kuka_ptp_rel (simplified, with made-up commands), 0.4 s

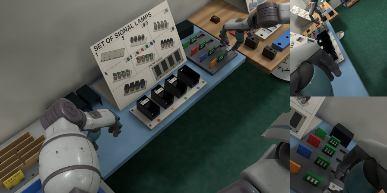R joints 72 80 -61 124 46 -56 55, 621 -386 74, 0 1 -100, 100 -1 0, 27, tips 22 35 153, 30 82 154, 6 82 155. L joints 110 77 -88 105 122 -70 -71, 597 381 165, 1 0 -100, 1 100 0, 62, tips 21 -16 153, 30 -99 155, 5 -99 155. Torso joints 439. Base. Camera 62 722 1173, 44 -44 -78, -71 -71 0

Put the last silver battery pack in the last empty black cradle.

R: PTP_REL {A1 -1.25, A2 -0.53, A3 -0.49, A4 -0.67, A5 -1.78, A6 1.05, A7 0.79}
L: GRIP(62.3)
